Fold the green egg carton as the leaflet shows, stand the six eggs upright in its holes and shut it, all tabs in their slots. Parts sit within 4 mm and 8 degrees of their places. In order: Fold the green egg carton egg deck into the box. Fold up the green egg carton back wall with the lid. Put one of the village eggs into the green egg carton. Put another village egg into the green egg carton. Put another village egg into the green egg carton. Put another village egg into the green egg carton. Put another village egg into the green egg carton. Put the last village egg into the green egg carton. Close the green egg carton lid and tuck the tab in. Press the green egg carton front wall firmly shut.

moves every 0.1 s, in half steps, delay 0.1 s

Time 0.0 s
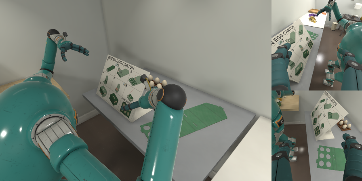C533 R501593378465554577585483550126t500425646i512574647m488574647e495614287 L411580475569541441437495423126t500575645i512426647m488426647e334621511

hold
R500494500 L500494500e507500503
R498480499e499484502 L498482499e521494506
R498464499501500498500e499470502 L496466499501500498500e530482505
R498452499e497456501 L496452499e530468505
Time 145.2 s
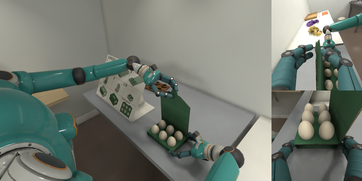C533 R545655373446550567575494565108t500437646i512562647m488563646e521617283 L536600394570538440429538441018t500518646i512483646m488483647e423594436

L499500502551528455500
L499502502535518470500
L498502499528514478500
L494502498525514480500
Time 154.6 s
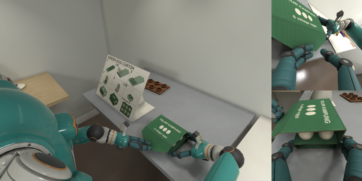C533 R545655373446550568575493565108t500436646i512560648m488561647e521617283 L507649365594534492514443419017t500518646i512484646m488483646e383653385

L505516504534514496500
L507514505533514498500
L509514505535514498500
L508514507536512496500
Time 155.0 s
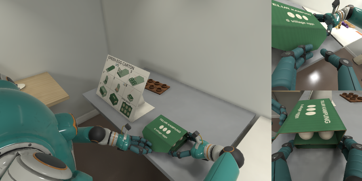C533 R545655373446550568575493565108t500436646i512560648m488561647e521617283 L508652365594534492505463407018t500518646i512482647m488483646e385651394

L508512507536512496500m500499501
L509510510536514496500i500498500e516482542
L511508511534514496500i500499500e518480543
L511508511534514496500m500498501
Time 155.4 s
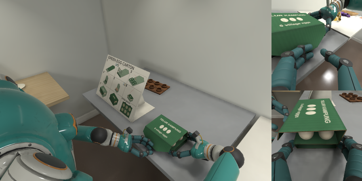C533 R545655373446550568576493565108t500436646i512561647m488561647e521617283 L509655367594534492494493400018t500518646i512481647m488485646e387648401

L508506507524510499500i500501500m500497501
hold
Li500502500
Lm500497501
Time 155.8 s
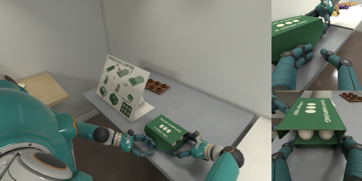C533 R545655373446550568576493565108t500436646i512560647m488561647e521617283 L511656368594534491487510401018t500518646i512481647m488484647e390646407

hold
L503498503i500501499m500497500
L507498505m500497500
L508500507
L508500507m500496501
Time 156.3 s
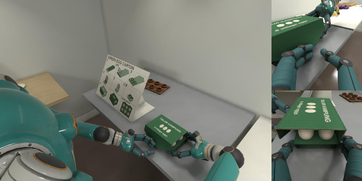C533 R545655373446550568576493565108t500436646i512561647m488561647e521617283 L511656368594534491487510401017t500518646i512483647m488484647e390645407

hold
L504498501
hold
L500500500
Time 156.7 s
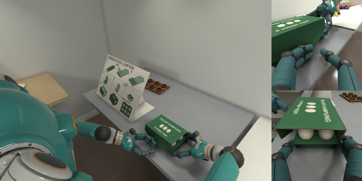C533 R545655373446550568576493565108t500436646i512561647m488561647e521617283 L513656369594534491487510401018t500518646i512483646m488483647e391645407

hold
Rm500483502 L500500500495500507500m500498500
L501496503489500513500
L501494503485500516500
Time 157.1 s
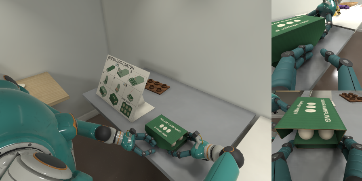C533 R545655373446550568576493565108t500436646i512561647m488561647e521617283 L513656369593536491487508401018t500518646i512483646m488482647e392644408

L501496503487500517500i500499501m500499500
L502498501491500512500m500501500
L502500501496500505500m500502500
Li500498501
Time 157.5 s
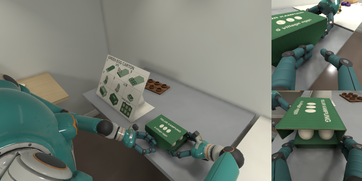C533 R545655373446550568576493565108t500436646i512560647m488561647e521617283 L513655370589544487487498401018t500518646i512484646m488481647e396642411

Li500498501
L502500501i500497501
L505500504e505492508
L510500508503500499500i500497500
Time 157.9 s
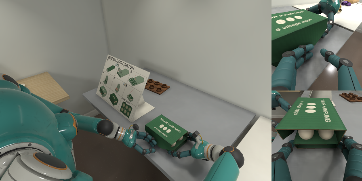C533 R545655373446550568576493565108t500436646i512561647m488561647e521617283 L513656370588545487487498401018t500518646i512484647m488483647e396642411

L508500507
L503500503501500498500
Li500496501
hold
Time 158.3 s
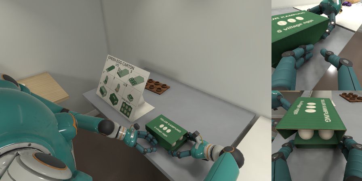C533 R545655373446550568576493565108t500436646i512561647m488561647e521617283 L514656371589544488487499401017t500518646i512484646m488483647e397641412

hold
L504500501497502503500
L509498505496500505500i500496501
L508498507496500505500i500496501
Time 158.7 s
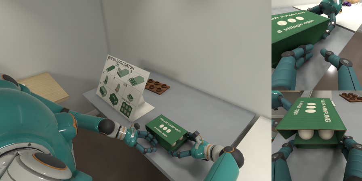C533 R545655373446550568576493565108t500436646i512561647m488561647e521617283 L514656371588545487487497401018t500518646i512484647m488483647e397640413

hold
hold
L497500497
L492500493i500495501
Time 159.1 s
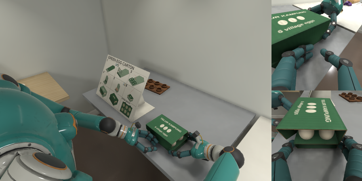C533 R545655373447550568576494565108t500436646i512561647m488562647e521617283 L515655371588546486487496401018t500518646i512484647m488483647e398639413

L494500493
L497500497
hold
Li500499500
Rt500511502i500491502m500486502 L496498499i500501500
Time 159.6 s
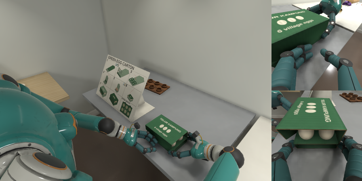C533 R545655373446550568576493565108t500436646i512561647m488562647e521617283 L514655370588546486487496401020t500518646i512480647m488483647e397640413

Rt500504501i500497501m500495501 L485492490i500502499
Rt500499500i500501500m500501500 L473480486i500503499
Rt500498500i500502500m500502500 L464458493e484498513
Rt500497500i500503500m500503500 L459440506e485488528
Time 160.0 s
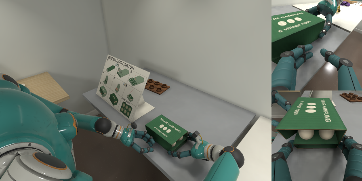C533 R545655373446550568576494565110t500435646i512562647m488563647e521617283 L510653369588546486487496401019t500518646i512481647m488483647e395641412

Rt500496500i500504500m500504500 L456432513e487486534
R503500499t500491500i500509500m500509500 L459434512e491486529
R512496485i500508500 L474460505e495490518
R523488473 L493484502
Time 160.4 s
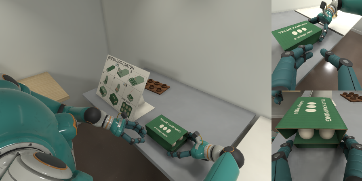C533 R545655372445550567575494566126t500427646i512570647m488571647e521617283 L500638371588546486487496401018t500518646i512482646m488483647e392638419

R531474465i500502500m500501500
R533454463
R531436465e519462477
R527434469
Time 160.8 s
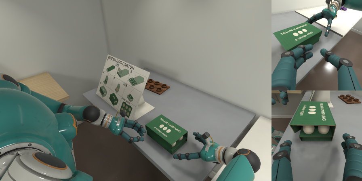C533 R552647364446550567575494565126t500424646i512574647m488574647e523613280 L500637371588546486487496401018t500518646i512482646m488483647e392638420

R515458482
R504488495
R500498500
hold
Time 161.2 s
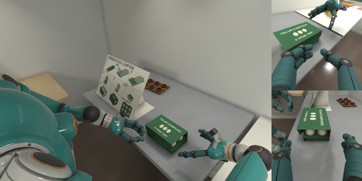C533 R554640361446550567575494566126t500424646i512574647m488574647e525608278 L500638371588546486487496401018t500518646i512482646m488483647e392637420

hold
hold
R489530511499504504500 L513510499
R479556522495508507500 L527520495
R475556527495506507500 L532524495
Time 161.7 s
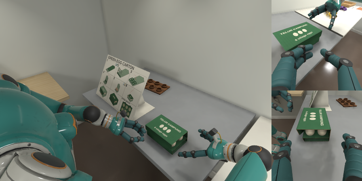C533 R553642362446550568576495565126t500424646i512574647m488574647e525610278 L501638371588546486487496401018t500518646i512482646m488483647e393638419

R477540527497504503500 L532522495
R477530526 L530522494
R477522526 L530522494
R477518526 L530522494
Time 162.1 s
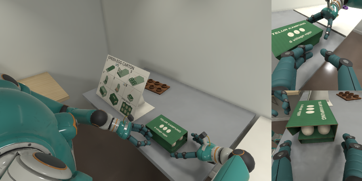C533 R548652368446550568578499562126t500424646i512574647m488574647e522615280 L508643369588546486487496401018t500518646i512482646m488483647e397638416

R481516523 L528522494
R488510515 L517514496
hold
hold
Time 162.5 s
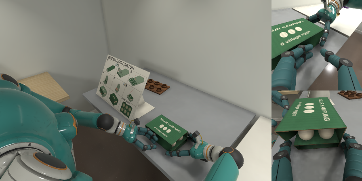C533 R544655373447550568578499562126t500424646i512574647m488574647e521617282 L514648368588546486487496401018t500518646i512482646m488483647e400639413

hold
Rt500505500i500496500m500496500
Rt500506500i500495500m500495500
Ri500496499
Rt500503499i500497499m500497499
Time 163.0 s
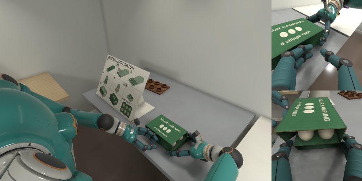C533 R544655373447550568578499562124t500429646i512570648m488570647e521617282 L514648368588546486487496401018t500518646i512482646m488483647e400639413

Rt500503499i500497499m500496499
Rt500503500i500496500m500496500
Rt500503500i500495500m500495500
Rt500503500i500495500m500499500
Rt500503500i500495500
Rt500498500i500495500m500501500
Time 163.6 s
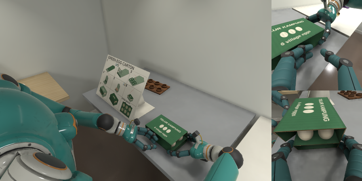C533 R544655373447550568578499562112t500434646i512562647m488565646e521617282 L514648368588546486487496401018t500518646i512482646m488483647e400639413

Rt500502501i500498501m500496501
Rt500510502i500493502m500490502
Rt500519503i500488502m500485502
Rt500519503i500487502m500486502
Rt500519502i500486501m500485502
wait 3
L505500504
L512500509
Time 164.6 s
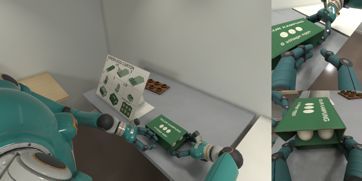C533 R544655373447550568578499562108t500436646i512560647m488563647e521617282 L514648368588546486487496401018t500518646i512482646m488483647e400639413

L514500509e511492511
L513500511e511490511
L513500511
Rt500516502i500483502m500482502 L515500512
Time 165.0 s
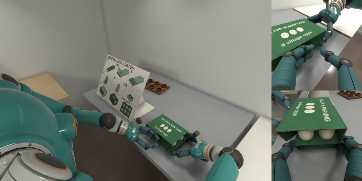C533 R545655373447550569579499561108t500438646i512562646m488564646e521618282 L516648370588546486487496401017t500518646i512486645m488483647e402638414

L512500509i500495502
hold
Li500492503
Li500491503
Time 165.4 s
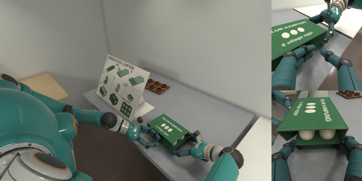C533 R545655373448550569580500560108t500439647i512563646m488565646e521617282 L517648371588546487487496401016t500518646i512488645m488483647e402637414

Rt500517502i500478503m500477503 Li500491503
R491500496t500525501i500472502m500471503 Li500491503
R490500494t500526501i500471502m500470503 Li500490502
R489502496i500470502
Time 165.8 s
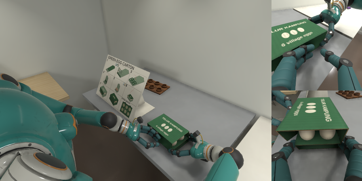C533 R545655373448550569580500560107t500440647i512563646m488565646e521618282 L517648371588546487487496401017t500518646i512486647m488483647e402637414

Rm500469503 Li500490502
Li500489502
hold
Li500489502
L509500510i500489502
L514500514i500489502
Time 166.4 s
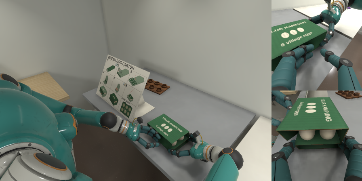C533 R545655373449550570580500560107t500440647i512563646m488565646e520618281 L517648371588546487487496401017t500518646i512485647m488483647e402637414

Li500488502
hold
hold
L500500500i500486503
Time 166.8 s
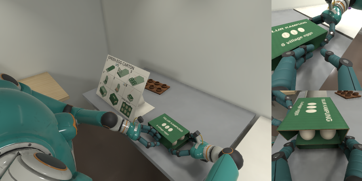C533 R545655373449550570581500559107t500441647i512564646m488566646e520618281 L518648372588546487487496401017t500518646i512485646m488483647e403637415

L492500493
L487500489
L479496488
L463478490e481502510
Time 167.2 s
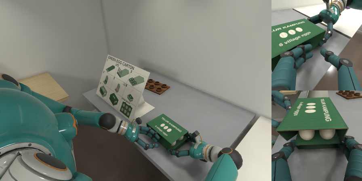C533 R544655373448550569580500560107t500440647i512563646m488565646e520618281 L516648370588546487487496401020t500518646i512480648m488483647e401638413

L449460493i500496501e478498519
L442452495i500506499e476498519
R498500499 L447452499i500510498e479498516
L468468499e489496511
